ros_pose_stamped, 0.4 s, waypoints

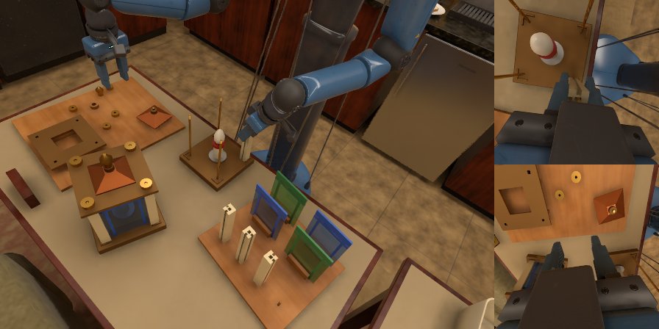R 499 -294 222, 0 0 -100, -100 1 0, 45. L 309 36 130, -1 -44 -90, -100 2 0, 26. Base. Camera 847 387 765, -55 -33 -77, -64 75 13
right_pose: {position: {x: 0.4991, y: -0.2936, z: 0.2215}, orientation: {x: 0.703, y: -0.712, z: -0.001, w: 0.002}}
right_gripper: {position: 0.0454}
left_pose: {position: {x: 0.3086, y: 0.0359, z: 0.1299}, orientation: {x: 0.682, y: -0.696, z: 0.156, w: 0.162}}
left_gripper: {position: 0.0261}
base: {forward: 0.0000, left: 0.0000, turn_left: 0.000}

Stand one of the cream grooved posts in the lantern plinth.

right_pose: {position: {x: 0.4991, y: -0.2936, z: 0.2216}, orientation: {x: 0.703, y: -0.712, z: -0.001, w: 0.002}}
left_pose: {position: {x: 0.3084, y: 0.0358, z: 0.1296}, orientation: {x: 0.682, y: -0.696, z: 0.154, w: 0.163}}
left_gripper: {position: 0.0441}
base: {forward: 0.0001, left: 0.0001, turn_left: 0.000}
